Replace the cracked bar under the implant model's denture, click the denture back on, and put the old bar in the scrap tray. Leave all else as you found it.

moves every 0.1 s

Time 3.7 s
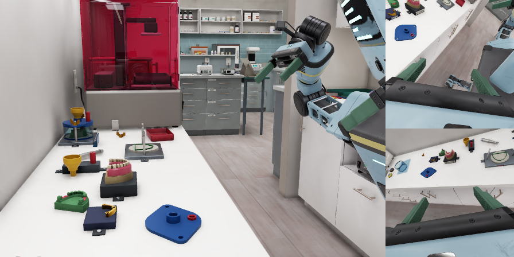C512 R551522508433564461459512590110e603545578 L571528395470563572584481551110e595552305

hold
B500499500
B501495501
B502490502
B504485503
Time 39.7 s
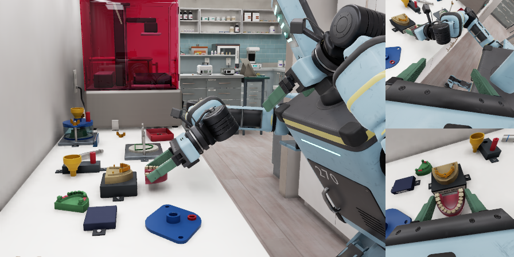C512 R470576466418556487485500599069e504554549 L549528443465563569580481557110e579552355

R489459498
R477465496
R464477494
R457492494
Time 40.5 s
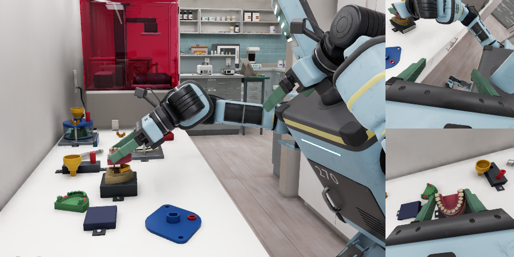C512 R448566463418557487485500599069e505549544 L549528443465563569580481557110e579552355

R500505500
hold
hold
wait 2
R500503500500499500500
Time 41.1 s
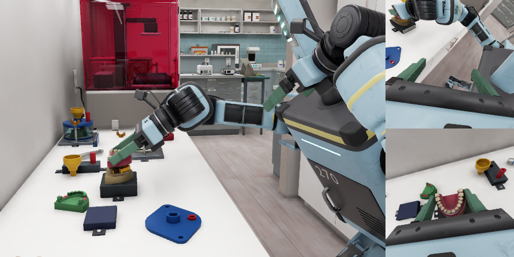C512 R448567463418557488485500599069e505549544 L549528443465563569580481557110e579552355

R500506499
R500507500
R500507500
R500506500
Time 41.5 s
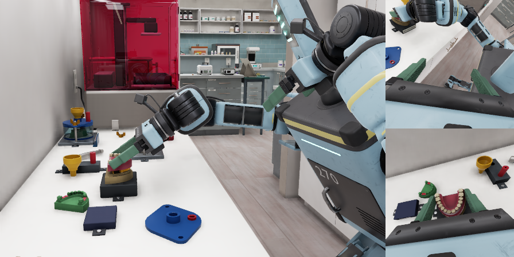C512 R448570463419557487484500599069e504551544 L549528443465563569580481557110e579552355

R500506500
R500505500
R500505500
R500503500
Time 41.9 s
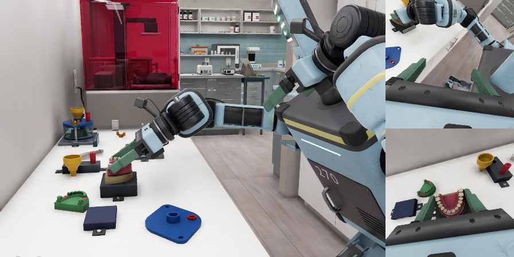C512 R448572463419557487484500599069e504552545 L549528443465563569580481557110e579552355

hold
R500501500
hold
R500501500500500500510
R500501500500500500507
hold
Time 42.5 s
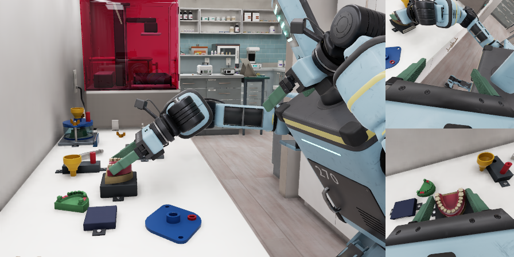C512 R448572463418556487484500599076e504552545 L549528443465563569580481557110e579552355

hold
R500498500
R500493500
R500487500
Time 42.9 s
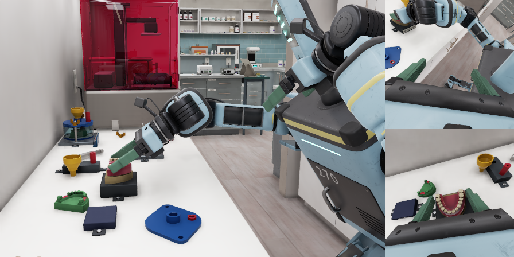C512 R448570463418556487485500599076e504552544 L549528443465563569580481557110e579552355

R502482500
R504482501
R506488501
R507496502500501500500
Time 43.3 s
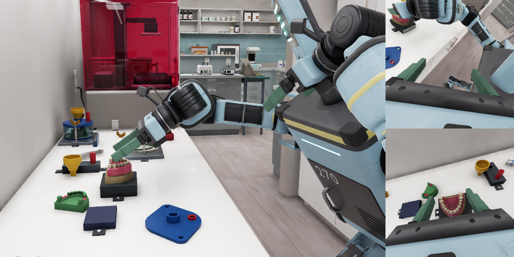C512 R450565463418556487485500599076e505548544 L549528443465563569580481557110e579552355

R505499501
hold
hold
R500500500500500500461
hold
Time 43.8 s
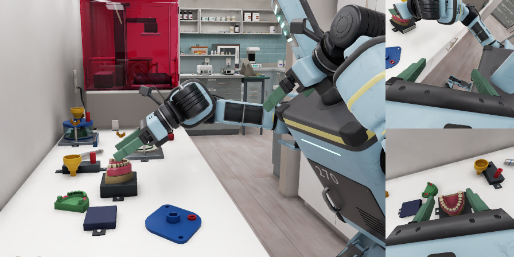C512 R451564463418556488485500599076e505548544 L549528443465563569580481557110e579552355

hold
hold
hold
hold
R500501500
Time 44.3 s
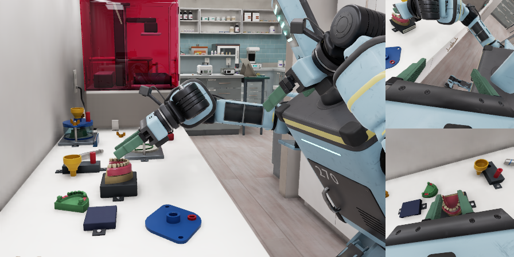C512 R451564463418556488485500599037e505548544 L549528443465563569580481557110e579552355

R500505500
R500509500
R500511500
R500513500
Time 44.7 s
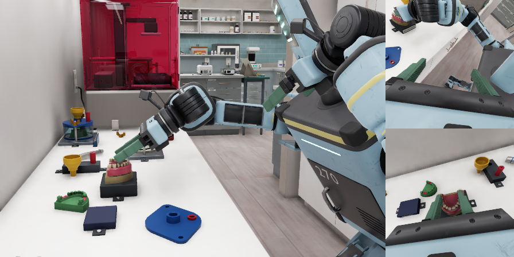C512 R451567463418556488485500599037e504550545 L549528443465563569580481557110e579552355

R500516500
R499520500
R498525500
R497529500
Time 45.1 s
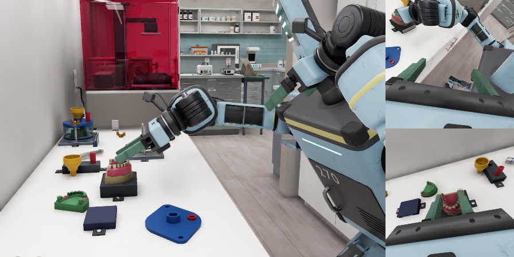C512 R452567463416553487485500599037e504551545 L549528443465563569580481557110e579552355

hold
R497530500
hold
hold
